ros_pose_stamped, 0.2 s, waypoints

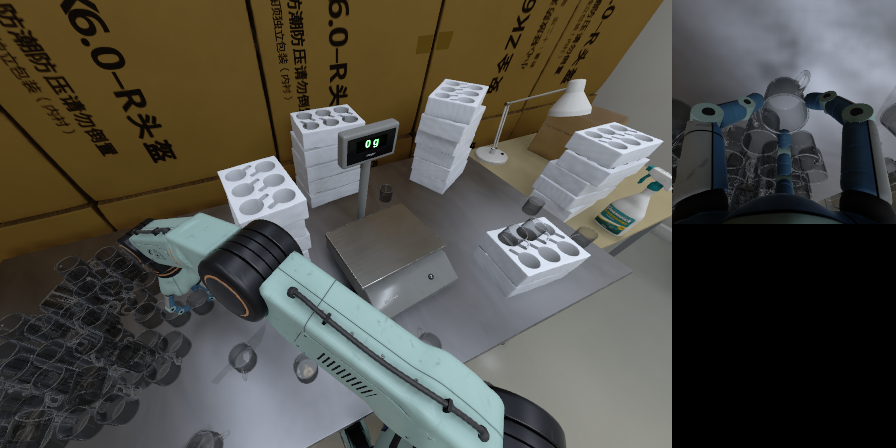R 501 421 849, -1 0 -100, -99 -13 1, 53, tips 0 -34 146, 30 17 146, -30 17 146. Base. Head -22 47. Camera 48 180 1505, 63 -26 -73, -38 -93 0
pose: {position: {x: 0.5007, y: 0.4210, z: 0.8488}, orientation: {x: 0.751, y: -0.660, z: -0.001, w: 0.003}}
gripper: {position: 0.0528}
thumb: {thumb_x: 0.0000, thumb_y: -0.0339, thumb_z: 0.1462}
index: {index_x: 0.0300, index_y: 0.0173, index_z: 0.1461}
middle: {middle_x: -0.0299, middle_y: 0.0174, middle_z: 0.1462}
base: {forward: 0.0000, left: 0.0000, turn_left: 0.000}
head: {pan: -0.387, tilt: 0.820}

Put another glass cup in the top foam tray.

pose: {position: {x: 0.5007, y: 0.4210, z: 0.8838}, orientation: {x: 0.751, y: -0.660, z: -0.001, w: 0.003}}
gripper: {position: 0.0378}
thumb: {thumb_x: 0.0000, thumb_y: -0.0249, thumb_z: 0.1436}
index: {index_x: 0.0179, index_y: 0.0107, index_z: 0.1426}
middle: {middle_x: -0.0178, middle_y: 0.0108, middle_z: 0.1426}
